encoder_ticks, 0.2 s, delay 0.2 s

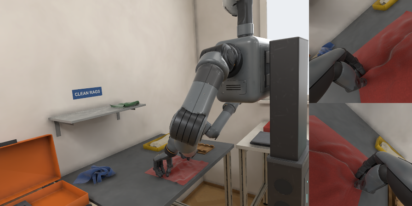R joints 34 36 -94 104 -7 -69 101, 402 -13 17, 0 -1 -100, 100 8 0, 5, tips 16 34 124, 24 57 125, 6 55 125, -13 54 121. L joints -7 54 -56 113 -19 -51 84, 378 203 16, 0 -1 -100, -100 -7 0, 8, tips 17 -33 123, 25 -58 125, 6 -56 124, -13 -55 121. Torso joints 794. Base. Camera -297 928 502, 69 -71 -13, -72 -69 -8
2433,2459,983,3227,1969,1263,3193,5,16,34,124,24,57,125,6,55,125,-13,54,121,1965,2663,1415,3339,1836,1462,3006,8,17,-33,123,25,-58,125,6,-56,124,-13,-55,121,794,0,0,2048

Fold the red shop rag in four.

2432,2456,982,3217,1966,1267,3195,0,16,36,124,23,48,124,6,50,125,-12,48,121,1967,2660,1414,3333,1838,1464,3005,0,17,-40,124,24,-51,125,6,-49,125,-13,-48,121,793,0,0,2048
